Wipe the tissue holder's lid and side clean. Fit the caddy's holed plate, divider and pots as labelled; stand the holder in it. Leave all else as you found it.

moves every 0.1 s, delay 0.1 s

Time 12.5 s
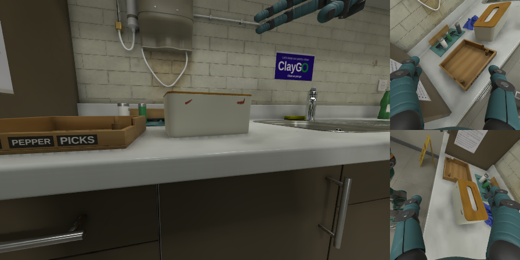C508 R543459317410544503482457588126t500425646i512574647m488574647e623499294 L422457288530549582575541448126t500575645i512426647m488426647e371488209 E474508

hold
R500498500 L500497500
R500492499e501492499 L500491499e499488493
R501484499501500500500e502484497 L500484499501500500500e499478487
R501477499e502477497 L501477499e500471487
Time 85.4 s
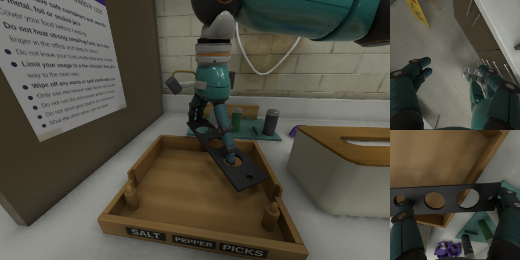C524 R510532323501600509464492593126t500415640i512583641m488583641e584478324 L397490216480596517572502570090t500554645i512447646m488447647e413431131 E466524

R491496488495487500500
R491498483498484500500
R490499481499483500500
R491500481500482500500
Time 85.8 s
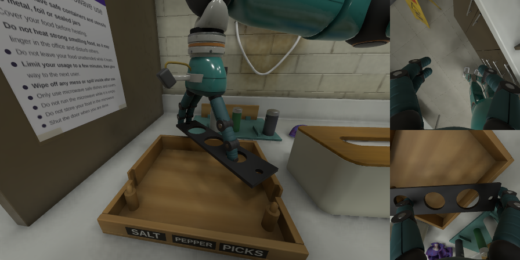C524 R507531317499600502446498584126t500415640i512583641m488583641e581478325 L397490216480596517572502570090t500554645i512447646m488447647e413431131 E466524

R491500481500482500500
R491500480500482500500
R491500480500482500500
R491500480500482499500
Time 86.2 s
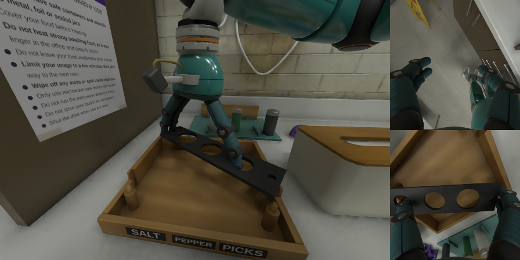C524 R502531308498600502425498566126t500415640i512583641m488583641e576479326 L397490216480596517572502570090t500554645i512447646m488447647e413431131 E466524

R491500480500482499500
R492500480500482500500
R493500480500482500500
R493500479499482500500
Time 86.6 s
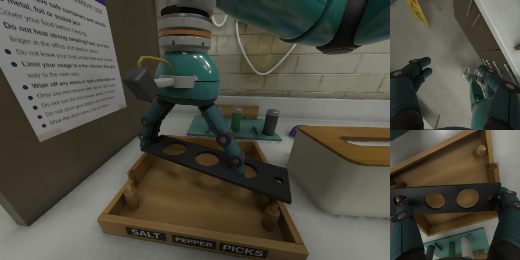C524 R499531300498600501410498544126t500415640i512583641m488583641e569481326 L397490216480596517572502570090t500554645i512447646m488447647e413431131 E466524

R493500479499482500500
R494501480500484500500
R494503481500487500500
R496505485500491500500
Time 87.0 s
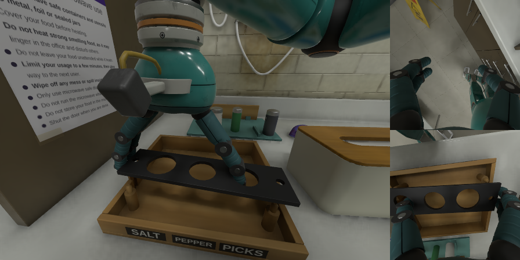C524 R496531291498600501402498520126t500415640i512583641m488583641e562482326 L397490216480596517572502570090t500554645i512447646m488447647e413431131 E466524

R498507490
R499506495500499500500
R500504499
hold
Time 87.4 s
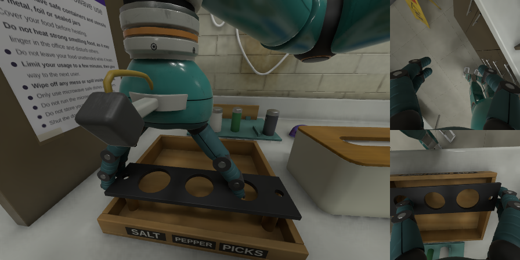C524 R495534287498600501401498514126t500415640i512583641m488583641e559484326 L397490216480596517572502570090t500554645i512447646m488447647e413431131 E466524

Rt500506503
R500500500
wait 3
R499502500499501499500
R499503501498501499500
R499504501498501499500
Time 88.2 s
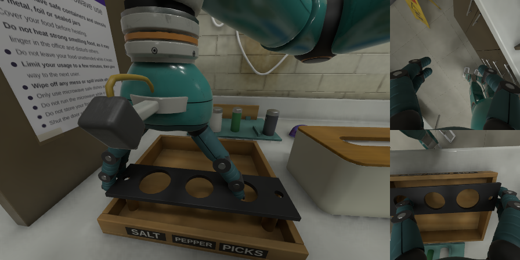C524 R495534287498600500401498515126t500415640i512583641m488583641e559485326 L397490216480596517572502570090t500554645i512447646m488447647e413431131 E466524

R499505501498501500500
R499505500
R500505500m500493504
R500505499
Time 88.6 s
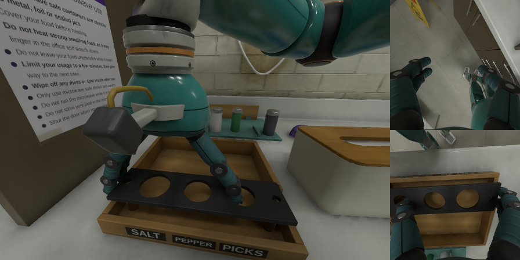C524 R495536288499600497401499516126t500415640i512583641m488583641e559486326 L397490216480596517572502570090t500554645i512447646m488447647e413431131 E466524

R500505500
R500505500
R500505500
R500504500
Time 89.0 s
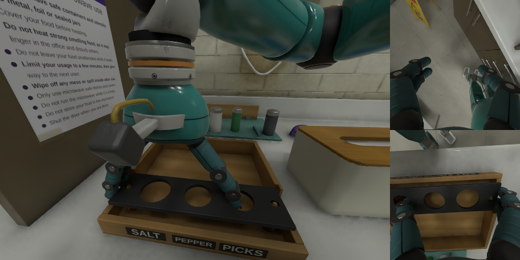C524 R495539288499600497401499516126t500415640i512583641m488583642e560487325 L397490216480596517572502570090t500554645i512447646m488447647e413431131 E466524

R500503500
hold
hold
R500500500t500505502i500495502m500494502
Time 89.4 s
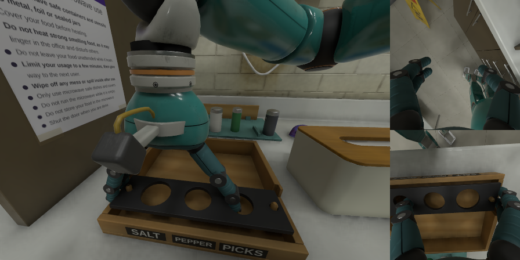C524 R495540288499600498401499516126t500415640i512583641m488583642e560488325 L397490216480596517572502570090t500554645i512447646m488447647e413431131 E466524

R500499500500499499500t500502501i500498501m500497501
R500492500t500499500i500501500m500501500
R500484500500500500500t500499499i500502499m500502499
R500480500t500498498i500503498m500503498e498484503
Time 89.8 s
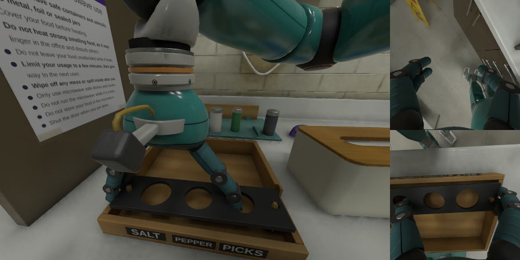C524 R495539287499600497401500515126t500414639i512583641m488583641e559487325 L397490216480597517572502570090t500554645i512447646m488447647e413431131 E466524

R500482500500501500500t500496497i500504497m500506496e498485502
R500488500t500497498m500504496
Rm500502498
hold
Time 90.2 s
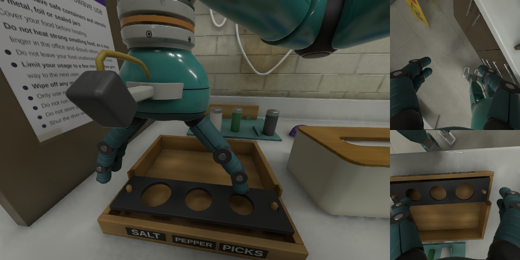C524 R495532287499600498401499516126t500411637i512587639m488588638e559482326 L397490216480596517572502570090t500554645i512447646m488447647e413431131 E466524

hold
R500494500t500505504i500496503m500497503
R500487501t500513509i500488508m500489508
R501478504501498500500t500514509i500488508m500488508
